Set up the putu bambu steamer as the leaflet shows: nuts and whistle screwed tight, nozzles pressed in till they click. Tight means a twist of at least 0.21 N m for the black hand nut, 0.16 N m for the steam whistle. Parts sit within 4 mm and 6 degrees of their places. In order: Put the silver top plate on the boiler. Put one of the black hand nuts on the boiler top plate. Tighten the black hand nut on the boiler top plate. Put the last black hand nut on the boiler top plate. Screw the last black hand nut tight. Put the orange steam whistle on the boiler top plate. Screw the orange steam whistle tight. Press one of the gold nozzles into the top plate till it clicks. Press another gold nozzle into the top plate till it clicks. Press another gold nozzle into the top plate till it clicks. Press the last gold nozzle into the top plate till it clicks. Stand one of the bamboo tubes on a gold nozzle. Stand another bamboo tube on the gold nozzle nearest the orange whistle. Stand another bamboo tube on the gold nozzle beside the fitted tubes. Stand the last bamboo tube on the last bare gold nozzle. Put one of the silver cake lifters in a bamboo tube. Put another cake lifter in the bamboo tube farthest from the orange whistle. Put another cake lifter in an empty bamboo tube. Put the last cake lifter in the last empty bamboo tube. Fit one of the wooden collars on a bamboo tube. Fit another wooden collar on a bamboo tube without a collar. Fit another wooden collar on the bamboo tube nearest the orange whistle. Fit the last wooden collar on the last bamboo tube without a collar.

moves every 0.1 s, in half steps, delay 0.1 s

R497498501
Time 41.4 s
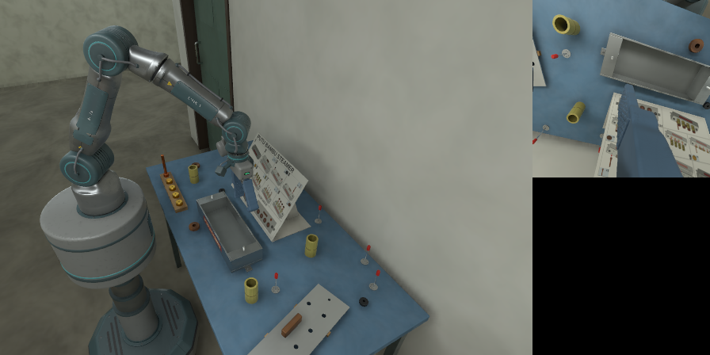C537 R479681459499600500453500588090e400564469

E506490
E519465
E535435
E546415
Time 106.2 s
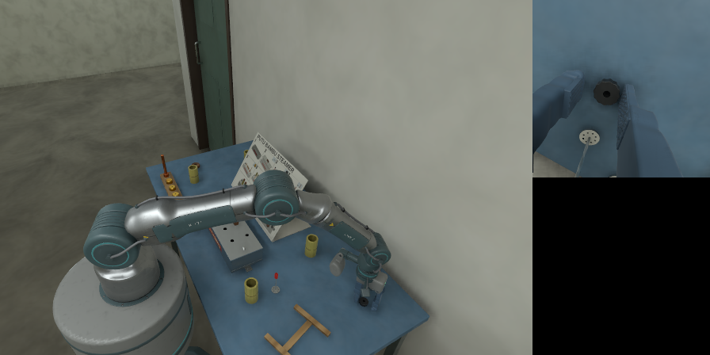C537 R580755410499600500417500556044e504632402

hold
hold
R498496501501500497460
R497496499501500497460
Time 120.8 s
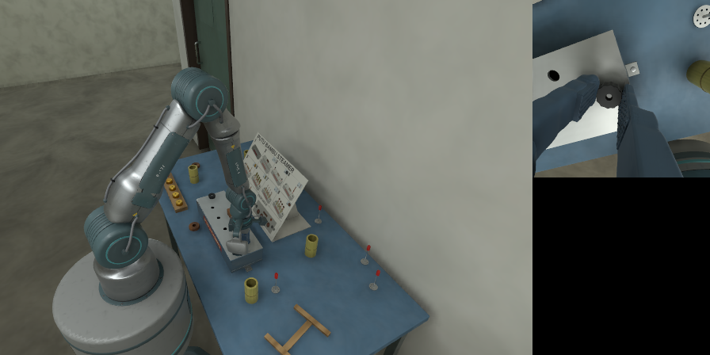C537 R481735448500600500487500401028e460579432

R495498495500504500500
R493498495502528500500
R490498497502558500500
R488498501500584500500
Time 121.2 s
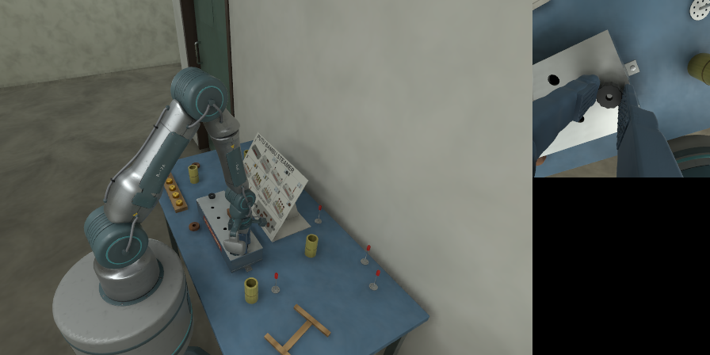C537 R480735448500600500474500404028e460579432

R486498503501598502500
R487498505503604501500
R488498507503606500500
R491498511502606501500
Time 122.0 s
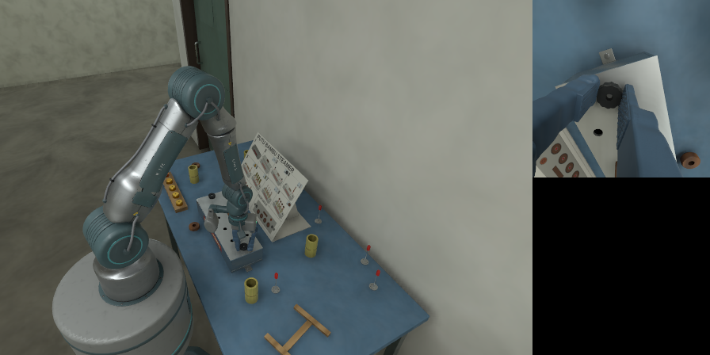C537 R478735452500600499402500521028e458579435

R506498511502606499500
R508498509502604499500
R509498508502604499500
R512498504501606498500
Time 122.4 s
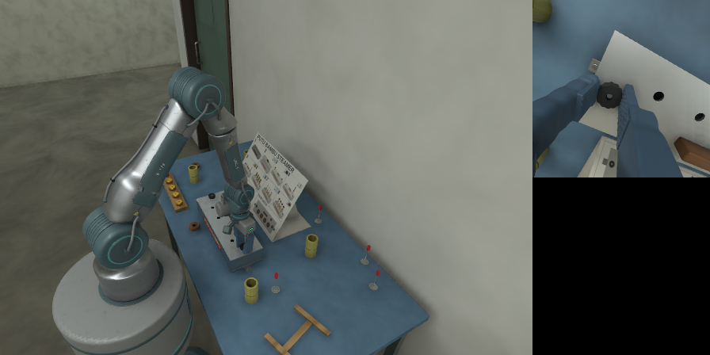C537 R479736454499600499446500584028e458580436

R513498502501606498500
R513498499501604498500
R514498497500604498500
R513498494500604498500
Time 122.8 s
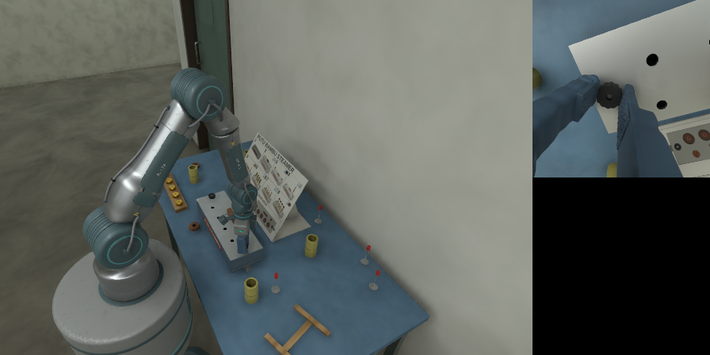C537 R482736455499600500522500598028e459580436

R512498492499604498500
R512498489499604498500
R510498487499606498500
R507498485498606499500
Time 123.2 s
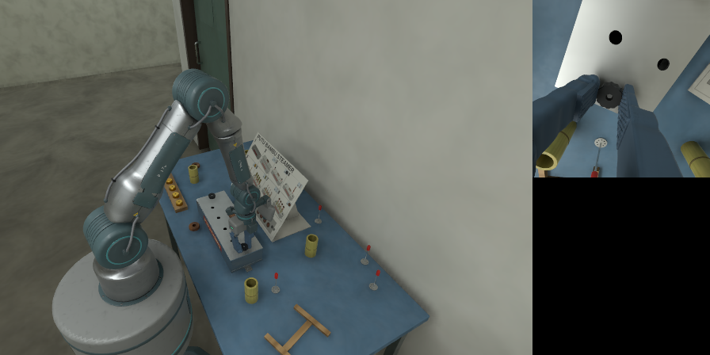C537 R484736454499600500584500553028e460581435

R504498484498604499500
R501498482500604500500
R499498482500602500500
R496498484498588500500
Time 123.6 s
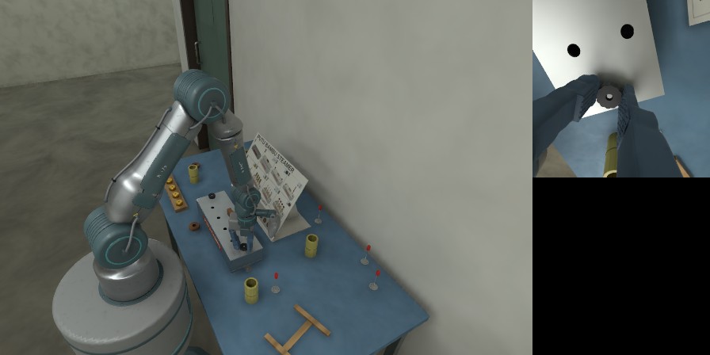C537 R485736451500600501597500478028e461580433

R496498487498570501500
R497498490498540501500
R498498494498514501500
hold
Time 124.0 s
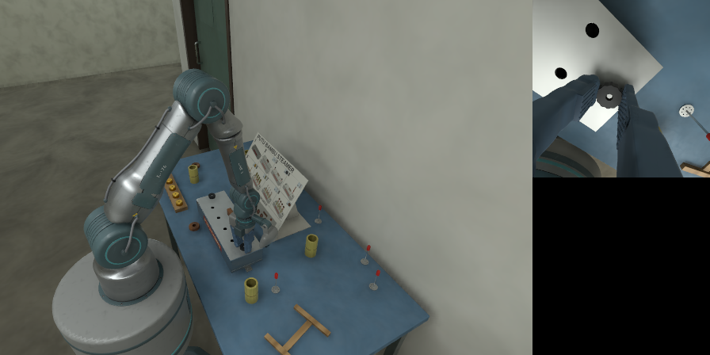C537 R484736450500600500579500439028e461580432

hold
R499498496500498500511
hold
hold
hold
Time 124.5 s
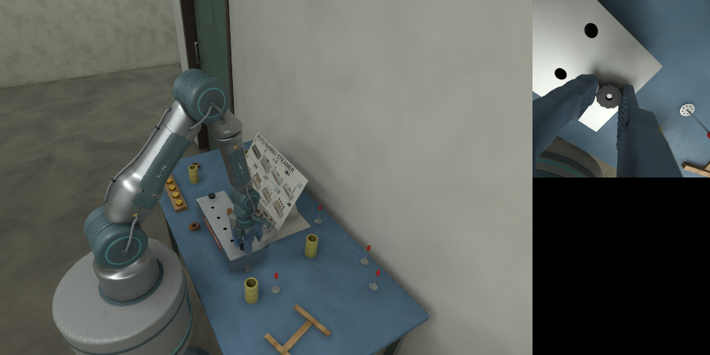C537 R484736450500600500579500439037e461580432

R499498498500494500500
R503498500500470500500
R505498504500440500500
R505498508500412500500
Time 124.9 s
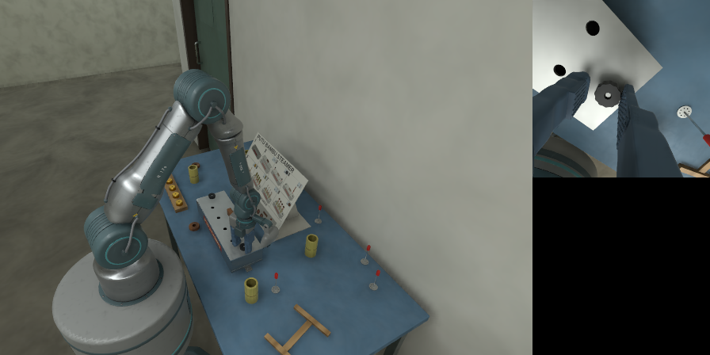C537 R485736450500600500584500446039e461580432

R504498514500396500500
R500498516500390500500
R495498516500388498500
R492498513500388498500
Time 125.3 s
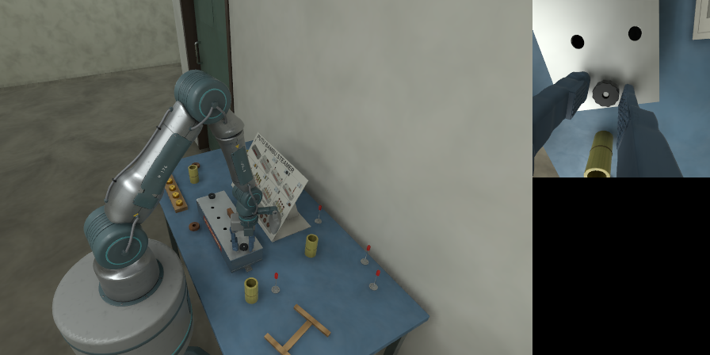C537 R486736452500600500599500516039e461581434

R489496511500388500500
R486496510500388500500
R483498508500390500500
R483498504500390500500
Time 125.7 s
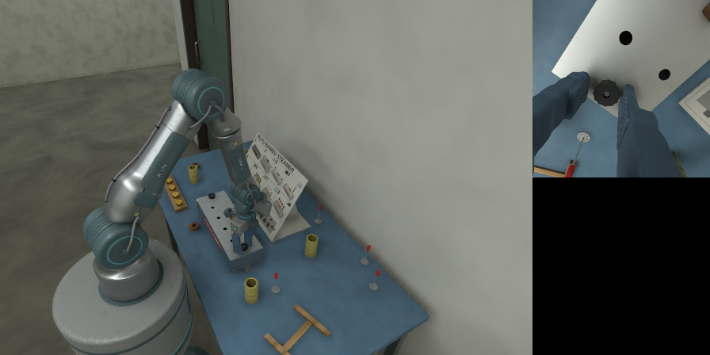C537 R484736455500600500554500584039e459581436

R483498500500388500500
R481498497500388500500
R482498495500388500500
R484498490500390500500
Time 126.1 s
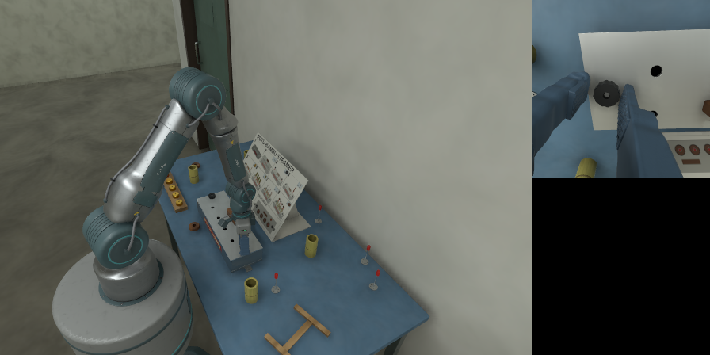C537 R480736456500600500474500597039e458580437

R487498487500390500500
R490496484500388500500
R492496484498388501500
R495498482498388501500
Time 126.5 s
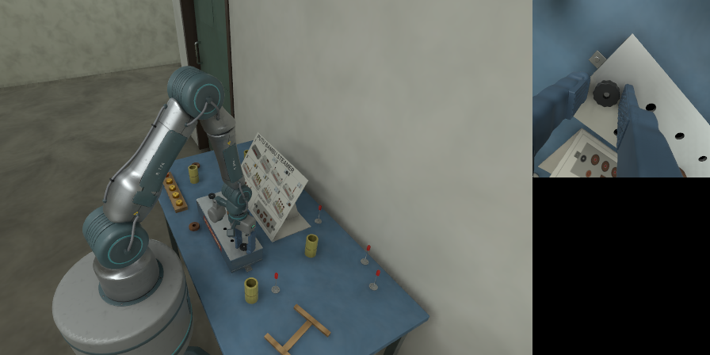C537 R477736454500600500411500546039e457579436

R499498482500388500500
R503498482500388500500
R505498482500392500500
R507498488500404500500
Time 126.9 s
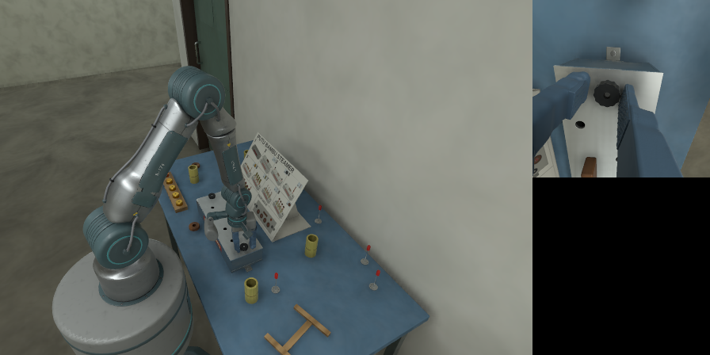C537 R477735450500600500406500465039e458579434

R509498494498424499461
R505498497498456499500
hold
hold
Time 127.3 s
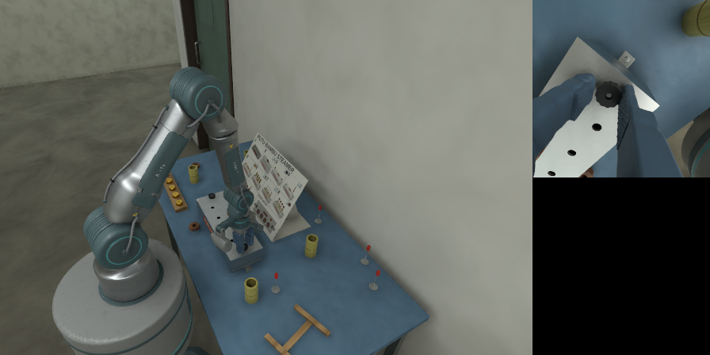C537 R479736449500600500439500421028e459579433

R496498498502506499500
R496498501502530499500
R494498505502560499500
R494498508501588499500
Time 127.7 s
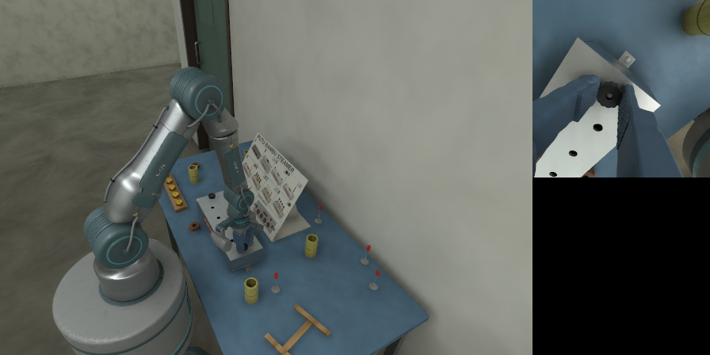C537 R479736449500600500433499426028e459579434

R494498510501604498500
R496498511503610499500
R498498512503612499500
R501498512502612500500
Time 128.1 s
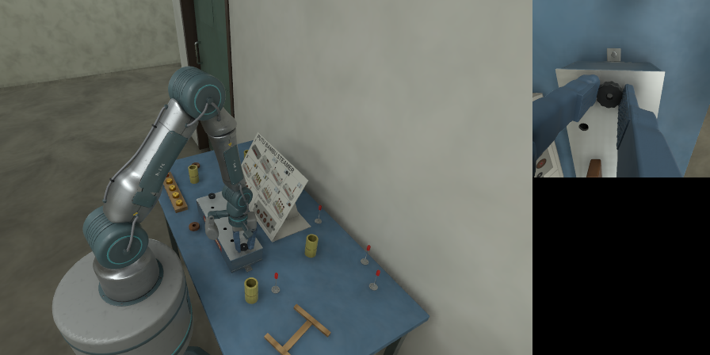C537 R478736451500600499401500489028e458579435

R503498512502612500500
R508498510502612499500
R509498508502612499500
R511498506501612499500
